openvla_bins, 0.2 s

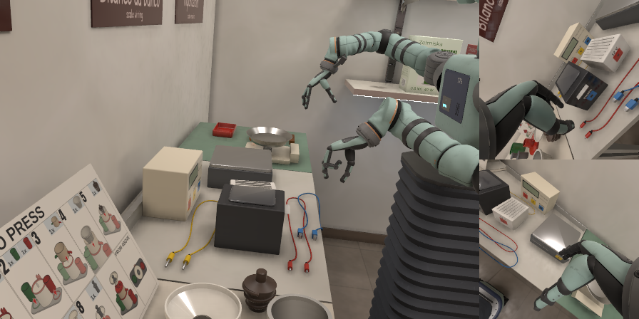R 284 -199 1539, 20 98 8, -97 18 17, 81, tips 13 -10 103, 18 89 104, 3 90 105. L 235 41 1087, -22 97 14, 97 23 -5, 18, tips 13 -16 105, 13 -57 106, 5 -37 63. Base. Camera 574, 8 -95 -31

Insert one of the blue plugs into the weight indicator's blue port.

128 128 128 128 128 128 255 128 128 128 128 128 128 128 128 128 128 150 153 119 126 135 22 128 125 127 129 136 126 128 128 127 128 128 128
